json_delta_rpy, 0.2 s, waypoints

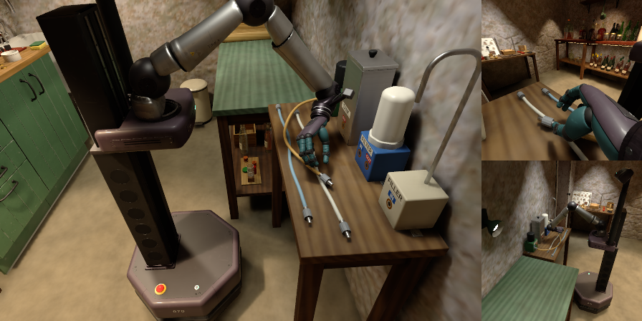R 538 -140 864, 16 -64 -75, -87 -45 20, 30, tips 15 24 124, 23 69 125, 6 70 125, -10 41 66, -21 39 60. Base. Camera 333 -790 1402, -3 78 -62, 100 -2 -7

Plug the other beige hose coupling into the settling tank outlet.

{"arm": {"position": {"x": 8.4, "y": -16.1, "z": -9.4}, "rotation": {"roll": -0.1, "pitch": 0.0, "yaw": -2.0}, "grip": 0.36, "thumb": {"thumb_x": 0.0, "thumb_y": -2.0, "thumb_z": 0.0}, "index": {"index_x": 0.0, "index_y": 3.0, "index_z": 0.0}, "middle": {"middle_x": 0.0, "middle_y": 2.0, "middle_z": 0.0}, "ring": {"ring_x": 0.0, "ring_y": -0.1, "ring_z": -0.2}, "little": {"little_x": 0.7, "little_y": 0.2, "little_z": -0.2}}}
